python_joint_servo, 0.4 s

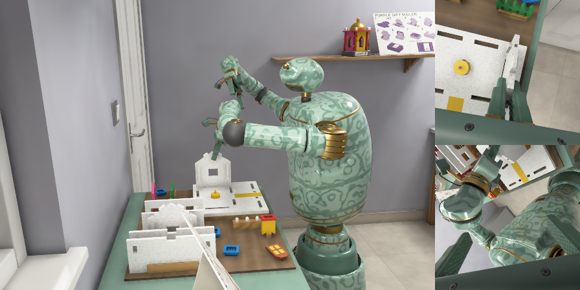R joints 122 79 -68 114 -66 110 -138, 345 -251 1189, -8 74 -66, -42 -63 -65, 110. L joints 108 -6 -85 92 115 -118 136, 464 -107 975, 34 -1 -94, 0 -100 1, 7. Torso joints 238. Base. Camera 548 1465 1479, -6 -96 -28, -100 7 -3
right.servo_j([2.123, 1.381, -1.192, 1.991, -1.150, 1.924, -2.407])
right.gripper.move(0.110)
left.servo_j([1.885, -0.096, -1.490, 1.606, 2.015, -2.062, 2.378])
left.gripper.move(0.007)
torso.move(0.238)
base.move(0.000, 0.000, 0.000)

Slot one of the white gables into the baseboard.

left.servo_j([1.883, -0.099, -1.492, 1.606, 2.012, -2.061, 2.379])
